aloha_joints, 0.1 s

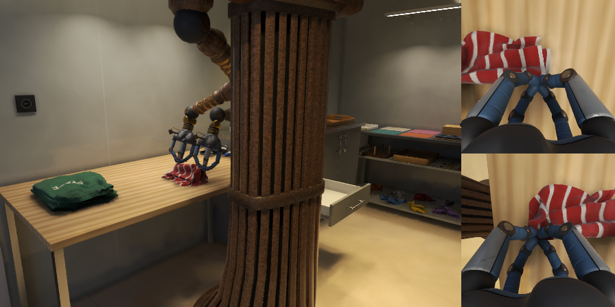R joints 56 42 -117 114 48 -74 101, 426 12 875, -7 34 -94, 83 -50 -25, 9, tips 0 -17 175, 12 -2 172, 0 12 172, -13 -1 172. L joints -66 67 110 76 -94 -66 -131, 629 55 876, -8 35 -93, 55 79 25, 2, tips 0 13 173, 10 2 171, 1 -9 171, -10 0 171. Torso joints 529. Base. Camera -989 799 1319, 81 -54 -22, -56 -83 0
[-1.154, 1.175, 1.923, 1.318, -1.642, -1.149, -2.285, 0.01, 0.000, 0.013, 0.173, 0.010, 0.002, 0.171, 0.001, -0.009, 0.171, -0.010, 0.000, 0.171, 0.981, 0.742, -2.037, 1.990, 0.842, -1.294, 1.756, 0.05, 0.000, -0.017, 0.175, 0.012, -0.002, 0.172, 0.000, 0.012, 0.172, -0.013, -0.001, 0.172, 0.529, 0.000, 0.000, 0.000]

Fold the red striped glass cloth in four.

[-1.147, 1.155, 1.911, 1.244, -1.680, -1.158, -2.206, 0.00, 0.000, -0.007, 0.159, -0.017, 0.000, 0.150, 0.000, 0.017, 0.151, 0.017, 0.000, 0.150, 1.032, 0.753, -2.065, 1.967, 0.882, -1.236, 1.695, 0.00, 0.000, 0.006, 0.159, -0.016, 0.000, 0.150, 0.000, -0.016, 0.151, 0.016, 0.000, 0.150, 0.530, 0.000, 0.000, 0.000]
